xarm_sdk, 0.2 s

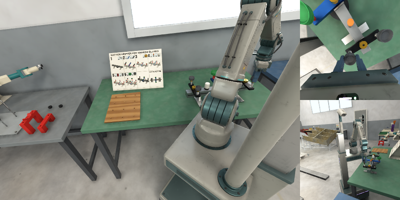R 16 -481 966, -1 -1 -100, 30 -95 0, 34. Base. Camera -33 451 1451, 56 -54 -63, -74 -66 -9
arm.set_servo_cartesian([16.3, -480.9, 965.9, 179.8, 0.4, 17.5])
arm.set_gripper_position(265)
base.move(0.0, 0.0, 0.0)

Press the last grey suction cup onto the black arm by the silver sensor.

arm.set_servo_cartesian([16.3, -481.1, 959.8, 179.8, 0.4, 17.5])
arm.set_gripper_position(0)
base.move(0.0, -0.3, 0.0)
